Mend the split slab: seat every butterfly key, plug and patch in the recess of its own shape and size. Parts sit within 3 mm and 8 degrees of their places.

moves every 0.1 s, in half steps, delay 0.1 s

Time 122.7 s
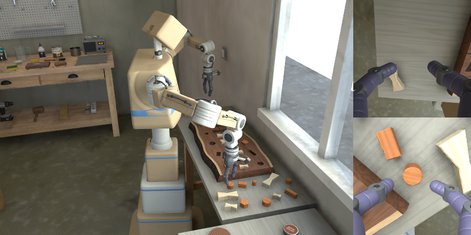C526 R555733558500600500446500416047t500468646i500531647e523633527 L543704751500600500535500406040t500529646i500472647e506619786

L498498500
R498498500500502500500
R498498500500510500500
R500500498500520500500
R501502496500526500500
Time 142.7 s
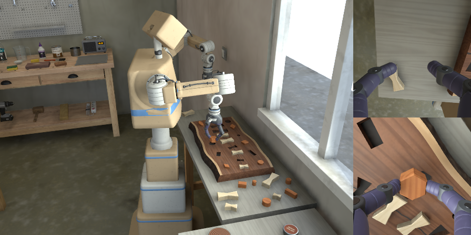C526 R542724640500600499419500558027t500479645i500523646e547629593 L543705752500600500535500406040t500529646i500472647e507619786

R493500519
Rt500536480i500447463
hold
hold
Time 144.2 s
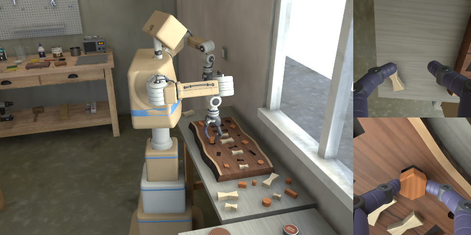C526 R542729642499600502419498558027t500479645i500523646e547634594 L544705752500600500535500406040t500529646i500472647e507619786

R496516497
R496520497
R495528495
R495524495
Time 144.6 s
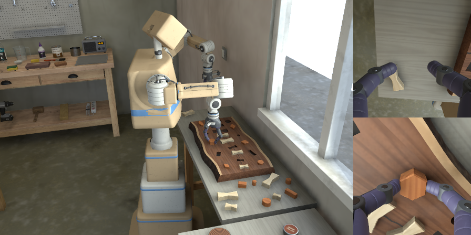C526 R542732642499600502419498558027t500479644i500523645e547636595 L543705752500600500535500406040t500529646i500472647e507619786

Rt500536479i500448465
hold
hold
R497508495t500520492i500469487
R498500498t500500501i500499500
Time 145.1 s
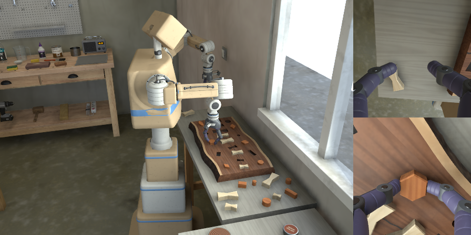C526 R542733642499600502419498558027t500480644i500523645e547636594 L543705752500600500535500406040t500529646i500472647e507619785

R498498498t500498500i500501500
R498496498t500497500i500502500
R494480499498500498500
R494464501496500497500
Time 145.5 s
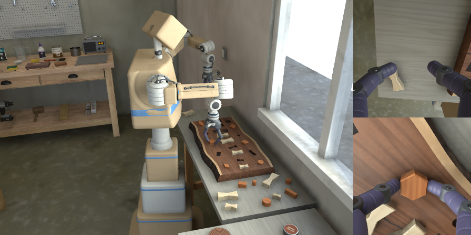C526 R542731642499600501419499558034t500476644i500527646e547635595 L544705752500600500535500406040t500529646i500472647e507619786

R494468501
Rt500498500
Rt500497501i500501500
Rt500497501
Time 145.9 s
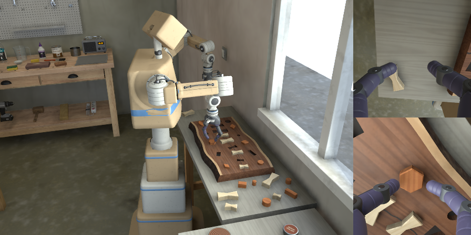C526 R541728642500600500419500558037t500473645i500527646e547633596 L544705752500600500535500406040t500529646i500472647e507619786

Rt500502502i500496501
Rt500503501i500496501
Rt500504501
Rt500505500i500495500
Rt500506500i500495500
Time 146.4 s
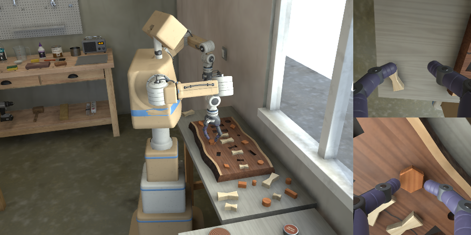C526 R541728642500600500419500558029t500478646i500523647e547633596 L544705752500600500535500406040t500529646i500472647e506619786

Rt500506500i500495500
Rt500506500i500495500
Rt500506500i500495500
Rt500506500i500495500
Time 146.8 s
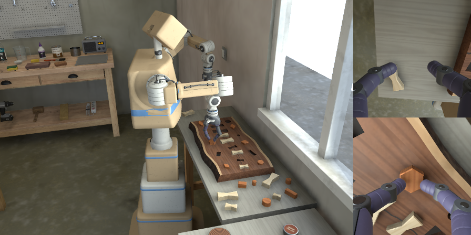C526 R541728642500600500419500558015t500485646i500517647e547633596 L544705752500600500535500406040t500529646i500472647e506619786

Rt500506500i500495500
Rt500506500i500495500
Rt500506500i500495500
Ri500494500
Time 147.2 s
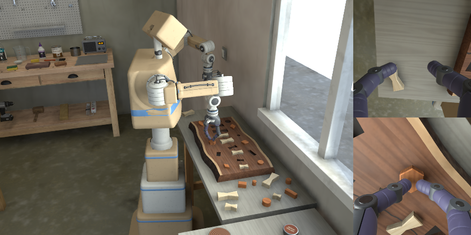C526 R541728642500600500419500558002t500493646i500511647e547633596 L544705752500600500535500406040t500529646i500472647e506619786

Ri500494500
R498500498i500494500
R496512497t500505498i500494497
R494524497t500504498
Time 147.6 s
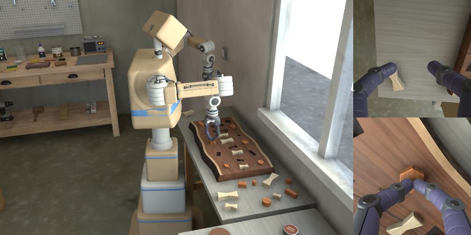C526 R541728642500600500419500558000t500494647i500507647e547633596 L543705752500600500535500406040t500529646i500472647e506619786

R495532495t500506497i500492496
R493534495t500509496i500486494
R493530495t500511496i500483493
hold
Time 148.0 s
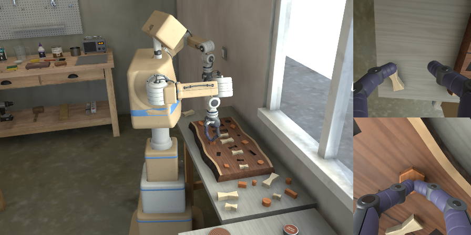C526 R541730642501600500419501558000t500496645i500507645e546634596 L543705752500600500535500406040t500529646i500472647e507619785

Rt500510496
hold
R493524495
R493504495t500503498i500491496
R493482491t500491501i500504500
R495476477500506500500t500483501i500514501e505480482
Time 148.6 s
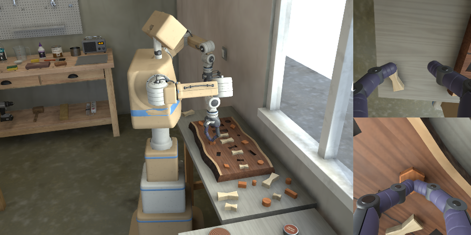C526 R541729642500600500419500558000t500494645i500507645e547634595 L544705752500600500535500406040t500529646i500472647e507619785

R498476459500512500500t500484501i500515501e507480465
R500486431500520500500e507486438
R505488412500526500500
R507492398500528500500
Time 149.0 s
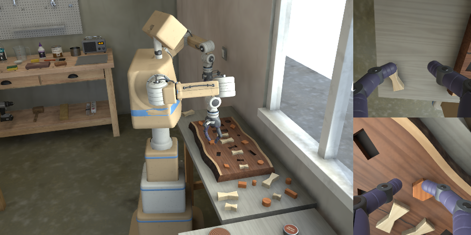C526 R542725630500600500427500568027t500478646i500521646e548630583 L543704752500600500535500406040t500529646i500472647e507619786

R508496394500528500500
R506498390500528500500
R506498390500528502500
R506498390500530502500
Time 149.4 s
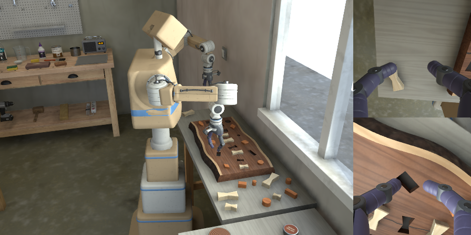C526 R543725608500600501442500581028t500478646i500522646e545630561 L544705752500600500535500406040t500529646i500472647e506619786

R508498392498528500500e462494401
R506498392498528500500e455490408
R506498390498528500500
R506498392500528500500
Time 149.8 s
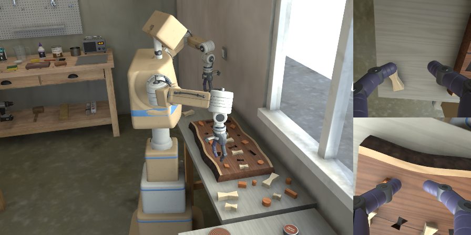C526 R545725586500600500460500591028t500478646i500522646e535629540 L544705752500600500535500406040t500529646i500472647e506619786

R506498390500528500500
R506498390500530500500
R508498394498528500500
R508498394498528500500
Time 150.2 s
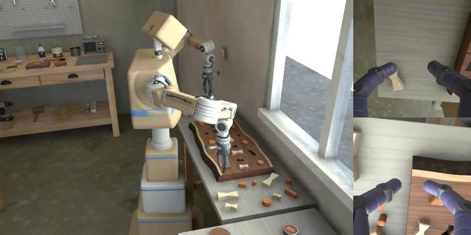C526 R547725564500600501479499598028t500478646i500522646e521629525 L543704751500600500535500406040t500529646i500472647e506619786

R508498394498528500500e443498459
R506498392498530500500e446500466
R508498392498530500500e454500471
R506502392500530500500
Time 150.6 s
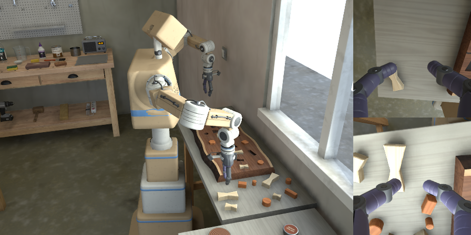C526 R549725541499600500500500600028t500478646i500522646e509630517 L543704751500600500535500406040t500529646i500472647e506619786

R507504398500528498500
R505520412498528500500
R503532436496526499500
R504534462498520500500
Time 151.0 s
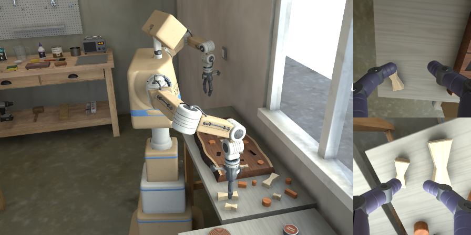C526 R550728525499600501517499598028t500478646i500522646e504631514 L543704751500600500535500406040t500529646i500472647e507619786

R501530480498516498500
R499516492
hold
R498498502
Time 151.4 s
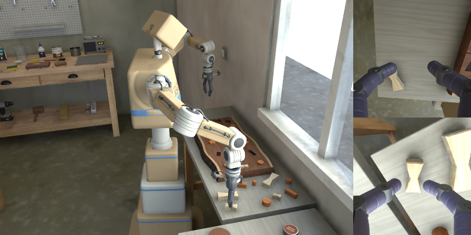C526 R550734520500600500526500596028t500478646i500522646e505634515 L544704751500600500535500406040t500529646i500472647e506619786

R498498502500500500500
hold
R498496502
R498498502t500505500i500496500
R497512504
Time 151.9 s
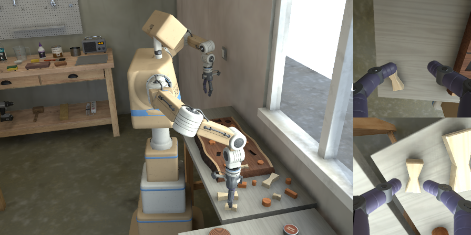C526 R550734521500600500526500596026t500479646i500522646e505634515 L544704751500600500535500406040t500529646i500472647e507619786

R499526506500502500500i500496500
R499528506t500505500i500496500
R497520504i500496500
Rt500505500i500496500
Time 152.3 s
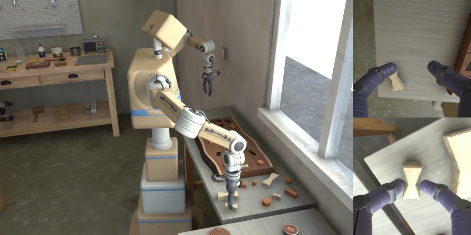C526 R550739521500600500527500596015t500485646i500517646e507636516 L544704751500600500535500406040t500529646i500472647e507619786

Rt500505500i500496500
Rt500505500i500496500
Rt500506498i500491497
Rt500520489i500470483
R498494500t500532478i500455466
